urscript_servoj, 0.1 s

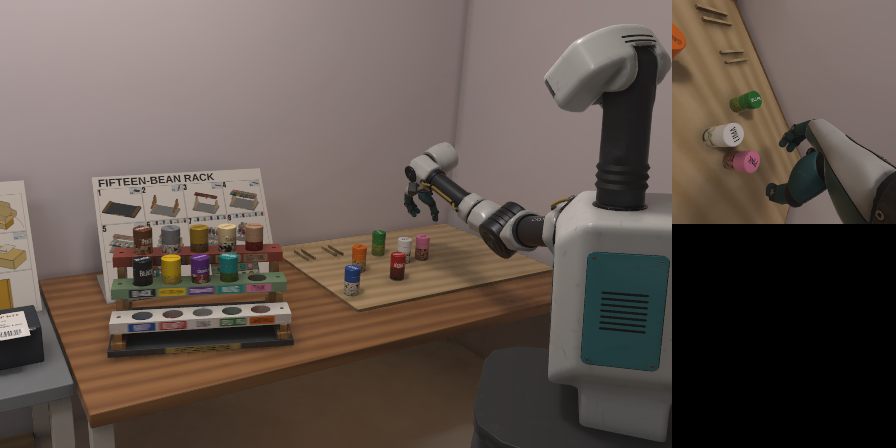R joints 51 58 51 17 -69 -13, 425 -811 143, -24 -40 -88, 86 -50 -1, 56, tips 15 11 125, 23 82 126, 6 83 126, -10 40 66, -21 39 59. Torso joints 290. Base. Camera 119 916 612, 30 -91 -28, -95 -32 4
servoj([0.8870, 1.0084, 0.8938, 0.3006, -1.2070, -0.2322])
rq_move(105)
set_thumb([0.015, 0.011, 0.125])
set_index([0.023, 0.082, 0.126])
set_middle([0.006, 0.083, 0.126])
set_ring([-0.010, 0.040, 0.066])
set_little([-0.021, 0.039, 0.059])
set_torso([0.290])
set_base([0.000, 0.000, 0.0000])

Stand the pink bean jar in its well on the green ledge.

servoj([0.7962, 1.0093, 0.9044, 0.3280, -1.1470, -0.1852])
rq_move(104)
set_base([0.000, 0.000, 0.0003])
